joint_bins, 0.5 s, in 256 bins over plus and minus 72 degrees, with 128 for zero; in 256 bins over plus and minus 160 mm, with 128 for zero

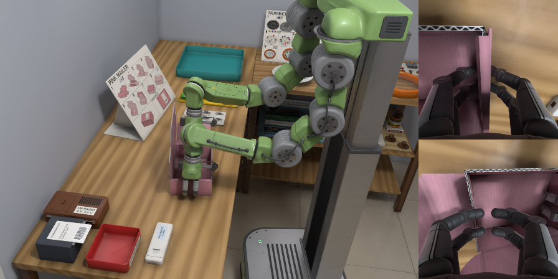R joints -11 -9 41 71 149 122 63, 480 -69 62, 4 20 -98, 2 98 20, 10, tips 19 -13 130, 18 13 131, -18 13 131, -18 -14 131. L joints -9 -5 30 74 140 118 58, 482 133 19, 5 0 -100, 3 100 0, 16, tips 19 7 145, 18 -25 145, -18 -24 145, -18 7 145. Torso joints 758. Base. Camera 454 1321 1070, -2 -82 -57, -100 1 3

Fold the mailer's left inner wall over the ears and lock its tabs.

128 128 128 128 128 128 128 23 127 129 128 128 128 128 128 128 128 128 129 128 128 128 128 128 128 128 128 0 128 124 126 128 130 128 128 129 129 128 124 126 128 128 128 128
